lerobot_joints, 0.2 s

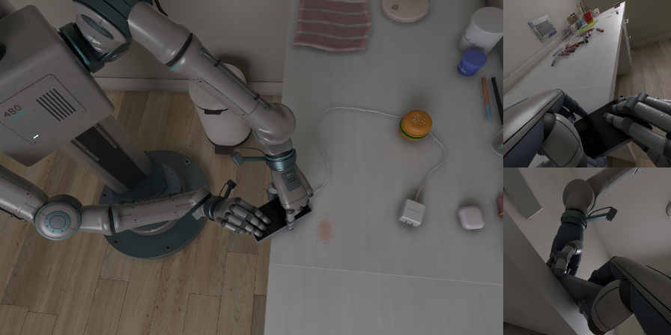R joints 48 -11 89 50 -113 85 -73, 590 235 4, 94 34 -3, 3 1 100, 3, tips 17 43 117, 22 60 121, 4 61 120, -13 61 121, -18 36 94. L joints 139 1 -22 100 94 -41 -77, 595 283 12, -1 -20 -98, -99 13 -2, 39, tips 14 -6 122, 16 -89 122, 7 -33 70, -8 -29 64, -17 -30 56. Torso joints 619. Camera 768 135 766, -37 20 -91, 63 78 -8
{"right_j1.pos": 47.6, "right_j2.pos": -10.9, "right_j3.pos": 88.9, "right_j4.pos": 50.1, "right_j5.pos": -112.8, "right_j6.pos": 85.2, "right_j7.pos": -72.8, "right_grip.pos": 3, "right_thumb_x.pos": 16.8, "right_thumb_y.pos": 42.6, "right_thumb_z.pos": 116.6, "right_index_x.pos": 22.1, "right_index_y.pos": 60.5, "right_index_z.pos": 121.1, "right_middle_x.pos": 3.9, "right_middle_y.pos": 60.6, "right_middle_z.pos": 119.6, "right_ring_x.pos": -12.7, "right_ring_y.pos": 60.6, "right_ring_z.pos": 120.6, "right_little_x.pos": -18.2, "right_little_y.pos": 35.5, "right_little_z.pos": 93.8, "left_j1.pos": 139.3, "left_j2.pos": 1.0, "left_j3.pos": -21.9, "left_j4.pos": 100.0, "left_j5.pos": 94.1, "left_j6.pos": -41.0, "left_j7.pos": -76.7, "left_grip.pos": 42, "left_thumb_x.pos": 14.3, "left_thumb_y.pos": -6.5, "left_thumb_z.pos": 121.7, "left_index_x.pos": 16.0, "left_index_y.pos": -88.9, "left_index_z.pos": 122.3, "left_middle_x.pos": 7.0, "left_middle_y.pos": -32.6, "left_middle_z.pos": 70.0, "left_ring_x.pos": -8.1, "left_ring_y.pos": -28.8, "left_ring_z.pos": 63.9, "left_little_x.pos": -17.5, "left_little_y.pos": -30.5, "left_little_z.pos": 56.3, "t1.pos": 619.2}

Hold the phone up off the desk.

{"right_j1.pos": 47.5, "right_j2.pos": -10.8, "right_j3.pos": 89.1, "right_j4.pos": 50.5, "right_j5.pos": -112.6, "right_j6.pos": 85.2, "right_j7.pos": -73.0, "right_grip.pos": 0, "right_thumb_x.pos": 21.5, "right_thumb_y.pos": 72.5, "right_thumb_z.pos": 94.5, "right_index_x.pos": 20.7, "right_index_y.pos": 47.8, "right_index_z.pos": 116.5, "right_middle_x.pos": 5.1, "right_middle_y.pos": 49.4, "right_middle_z.pos": 113.8, "right_ring_x.pos": -11.5, "right_ring_y.pos": 51.5, "right_ring_z.pos": 117.9, "right_little_x.pos": -17.8, "right_little_y.pos": 33.9, "right_little_z.pos": 92.6, "left_j1.pos": 139.1, "left_j2.pos": 1.1, "left_j3.pos": -21.7, "left_j4.pos": 100.1, "left_j5.pos": 94.6, "left_j6.pos": -40.5, "left_j7.pos": -77.4, "left_grip.pos": 26, "left_thumb_x.pos": 18.2, "left_thumb_y.pos": -22.5, "left_thumb_z.pos": 121.7, "left_index_x.pos": 15.0, "left_index_y.pos": -75.9, "left_index_z.pos": 123.4, "left_middle_x.pos": 7.0, "left_middle_y.pos": -32.6, "left_middle_z.pos": 70.0, "left_ring_x.pos": -7.7, "left_ring_y.pos": -29.2, "left_ring_z.pos": 62.5, "left_little_x.pos": -15.9, "left_little_y.pos": -30.5, "left_little_z.pos": 56.5, "t1.pos": 619.2}
